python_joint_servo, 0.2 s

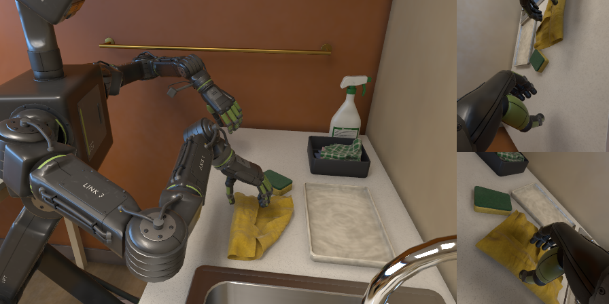R joints 71 36 -74 119 42 -89 74, 474 -79 977, 2 4 -100, 100 5 2, 58, tips 15 10 125, 21 83 126, 4 83 125, -13 84 122, -28 86 109. L joints 72 73 -64 130 72 -63 -4, 439 242 1041, 32 22 -92, -57 82 0, 42, tips 15 -19 124, 21 -75 125, 4 -76 126, -13 -76 122, -28 -77 109. Torso joints 441. Base. Camera 382 -795 1483, 6 89 -46, 100 -6 0
right.servo_j([1.239, 0.623, -1.293, 2.080, 0.728, -1.558, 1.297])
right.gripper.move(0.058)
right.move_thumb(0.015, 0.010, 0.125)
right.move_index(0.021, 0.083, 0.126)
right.move_middle(0.004, 0.083, 0.125)
right.move_ring(-0.013, 0.084, 0.122)
right.move_little(-0.028, 0.086, 0.109)
left.servo_j([1.260, 1.277, -1.108, 2.261, 1.248, -1.093, -0.077])
left.gripper.move(0.042)
left.move_thumb(0.015, -0.019, 0.124)
left.move_index(0.021, -0.075, 0.125)
left.move_middle(0.004, -0.076, 0.126)
left.move_ring(-0.013, -0.076, 0.122)
left.move_little(-0.028, -0.077, 0.109)
torso.move(0.441)
base.move(0.000, 0.000, 0.000)

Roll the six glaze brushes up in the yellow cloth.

right.servo_j([1.257, 0.656, -1.282, 2.070, 0.783, -1.485, 1.164])
left.gripper.move(0.041)
left.move_middle(0.004, -0.076, 0.125)
left.move_ring(-0.013, -0.076, 0.121)
left.move_little(-0.028, -0.078, 0.109)
